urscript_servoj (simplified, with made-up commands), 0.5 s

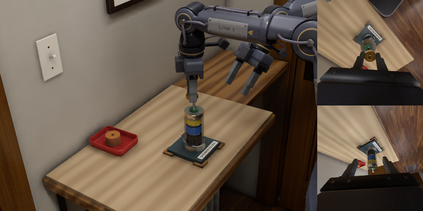R joints -22 9 9 105 -7 46 -21, 427 -14 1052, 33 44 -83, -80 61 0, 72. L joints -48 39 -49 63 8 91 37, 515 117 1068, 0 0 -100, -53 85 0, 33. Torso joints 435. Camera 92 1058 1627, 43 -76 -50, -88 -47 -5
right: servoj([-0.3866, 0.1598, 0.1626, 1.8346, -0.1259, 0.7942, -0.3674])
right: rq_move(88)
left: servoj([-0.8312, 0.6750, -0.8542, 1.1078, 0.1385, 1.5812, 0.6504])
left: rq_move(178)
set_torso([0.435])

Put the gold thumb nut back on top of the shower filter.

right: servoj([-0.3625, 0.1293, 0.1638, 1.8504, -0.0921, 0.8130, -0.4311])
left: servoj([-0.8435, 0.6846, -0.8507, 1.1082, 0.1504, 1.5824, 0.6891])
left: rq_move(191)
